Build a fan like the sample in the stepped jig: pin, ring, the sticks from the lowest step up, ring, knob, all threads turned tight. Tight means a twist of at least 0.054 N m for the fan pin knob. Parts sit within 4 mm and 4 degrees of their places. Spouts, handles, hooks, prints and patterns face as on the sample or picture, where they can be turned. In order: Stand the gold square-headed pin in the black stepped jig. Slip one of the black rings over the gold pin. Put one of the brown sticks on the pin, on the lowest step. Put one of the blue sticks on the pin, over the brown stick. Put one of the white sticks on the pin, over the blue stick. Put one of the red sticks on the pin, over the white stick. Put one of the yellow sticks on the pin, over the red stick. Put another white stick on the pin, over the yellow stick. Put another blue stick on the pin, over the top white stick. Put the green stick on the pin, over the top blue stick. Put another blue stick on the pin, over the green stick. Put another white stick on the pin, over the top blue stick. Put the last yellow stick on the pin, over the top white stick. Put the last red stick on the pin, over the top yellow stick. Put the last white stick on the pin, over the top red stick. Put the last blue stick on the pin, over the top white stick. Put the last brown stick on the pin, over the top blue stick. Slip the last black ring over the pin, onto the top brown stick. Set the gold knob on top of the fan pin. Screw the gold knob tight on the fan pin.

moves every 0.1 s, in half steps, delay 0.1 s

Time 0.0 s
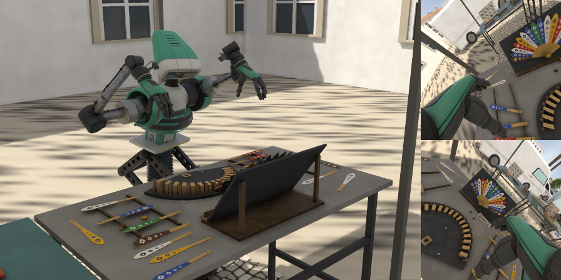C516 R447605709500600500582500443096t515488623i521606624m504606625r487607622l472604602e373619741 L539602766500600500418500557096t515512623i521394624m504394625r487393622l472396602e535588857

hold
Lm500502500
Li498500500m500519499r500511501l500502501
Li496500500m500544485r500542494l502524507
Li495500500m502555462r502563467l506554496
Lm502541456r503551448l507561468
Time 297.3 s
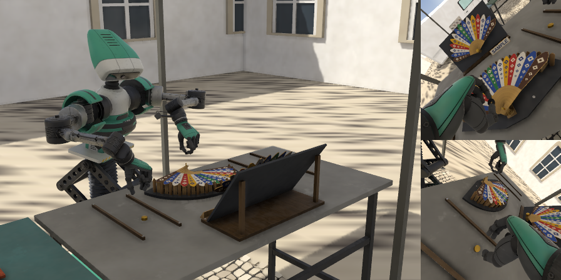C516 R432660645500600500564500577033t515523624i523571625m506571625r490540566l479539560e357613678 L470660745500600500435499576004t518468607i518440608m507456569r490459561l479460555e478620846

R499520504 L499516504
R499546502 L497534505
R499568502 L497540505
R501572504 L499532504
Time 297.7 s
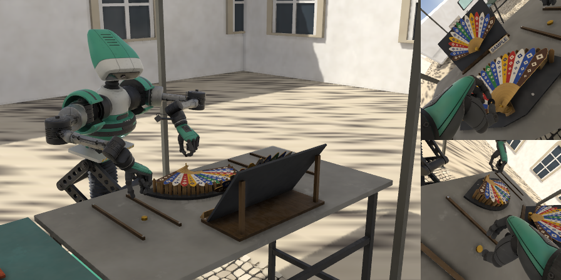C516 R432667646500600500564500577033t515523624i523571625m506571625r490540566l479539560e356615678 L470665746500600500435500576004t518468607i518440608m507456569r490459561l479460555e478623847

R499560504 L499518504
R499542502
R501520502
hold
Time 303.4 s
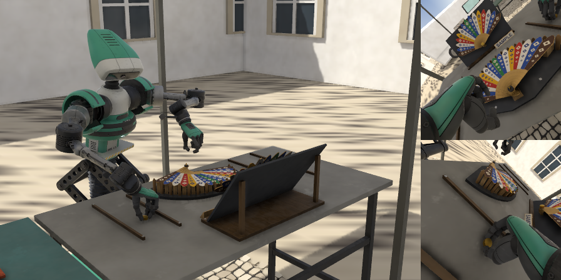C516 R437686644500600500564500577014t515533623i524562625m506560624r490540564l479539557e366622679 L477663765502600497435504576017t517476607i517431608m507457574r490460564l478461558e476623870

Rt502524491i498486495r500500497l501500497 L547488618e453478625
Rt502523491l501500498 L545488618502500501500
Rt502522492i497487496r500500497l500500498 L544488617502500501500l500500501
Rt502520493i498489496m500490496l500500498 L539490604503500503500
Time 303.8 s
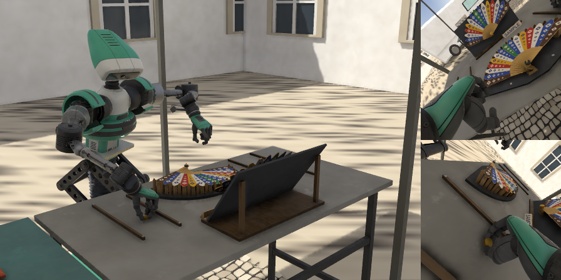C516 R437686644500600500564500577013t515533623i524561625m505560624r490540561l479539555e366622679 L486661790501600498435502576017t517476607i517431608m507457574r490460566l479461559e464619895

Rt502517494i498490497m500492497r500501497l500500498 L534490586
Rt502515495i498491497m500493497l500501498 L523494562502500501500
Rt502514496i498492498r500501498 L517496541
Rt501512497m500494498r500501498l500501499 L508498521
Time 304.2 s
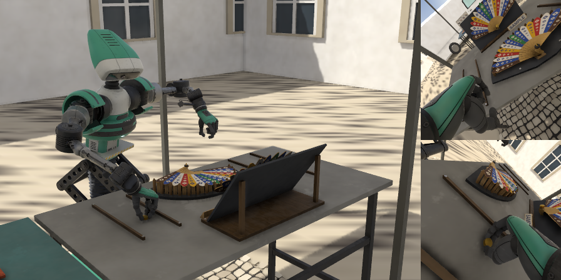C516 R437686644500600500564500577014t515532623i524562625m505560625r490541558l479540552e365622679 L492660804500600499435501576017t517476607i517431608m507457574r490460566l479461560e455617905

Ri499493498l500501499
Rt501512497m501495498r500501499
Rt501510497i499494498m501496498r499502499l500501499
Rt501509497i499495498
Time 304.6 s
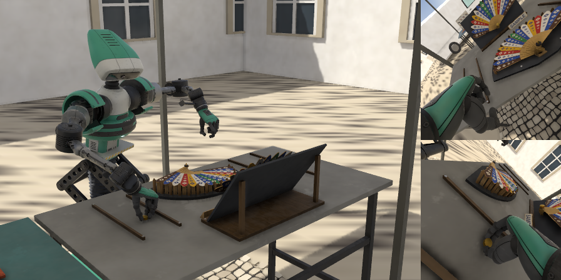C516 R437686644500600500564500577015t515532624i524561625m506561625r490542556l478541551e365622679 L492660805500600499435500576017t517476607i517431608m507457574r490460566l479461560e454617906

Rt501508498i499495499
R500490500t501509497
R500468500t501514496i498492498m500494498e495482497
R501432502m499494497e487470497
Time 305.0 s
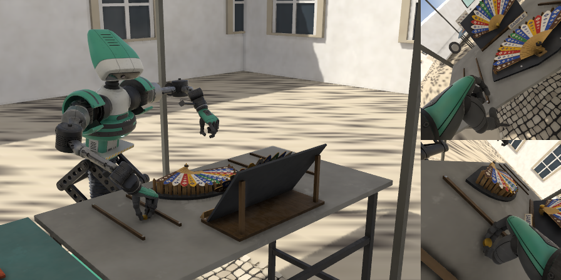C516 R437683644500600500564500577015t515532624i524562626m506561625r490543556l478542551e365621678 L492660804500600500435500576017t517476607i517431608m507457574r490460566l479461560e454617906

R501396504500498500500e484464500
R507388527500488500500t502512496i499493497e491466498
R519408563500470500500m500494498
R531442597500452500500
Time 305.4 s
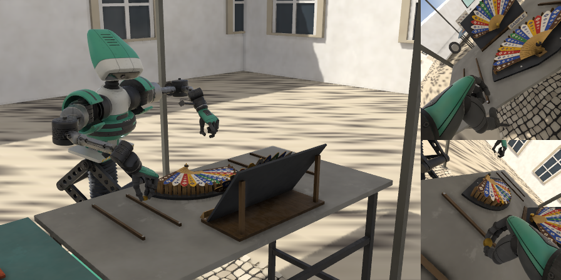C516 R438663650500600500556500583014t515532624i524562625m505560624r490543556l478542551e363614678 L492660804500600500435500576017t517476607i517431608m507457574r490460566l479461560e454617906

R538476616501442502500t502515495i498491497m500493497
R538496626501438502500t502519494i498490497m500492496
R538504626502438499500m500491496e545496506
R538504626502438499500t502519493e556494510
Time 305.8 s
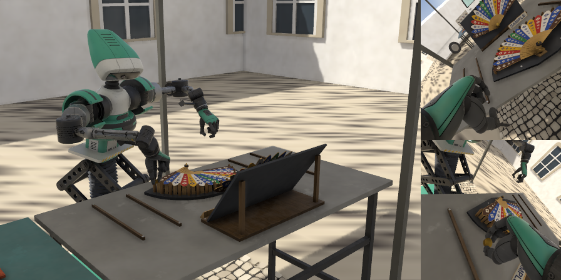C516 R447660675500600499517501599014t515532624i524562625m506560624r490543556l478542551e369613679 L492660804500600500435500576017t517476607i517431608m507457574r490460566l479461560e454617906

R538504626502438499500t502518494i498489497e566496513 L500500500
R539504628502438501500t501516495i498490497m500492497e574500519
R540502626502438499500t501515495m500493497e580500526
R540502626500438500500t501514495i498492497m500494497e586498535
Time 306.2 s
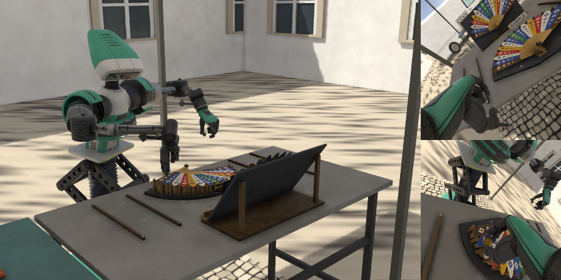C516 R455661701500600500472500596014t515532624i524561625m506560625r490543556l478542551e384613683 L492660804500600500435500576017t517476607i517431608m507457574r490460566l479461560e454617906

R538504626500438500500t501512497i498493498m500495498e591500544
R538504626500438500500t501510497e596500555
R540502624502438499500t502511497e594500566
R536502617502444499500e590500571
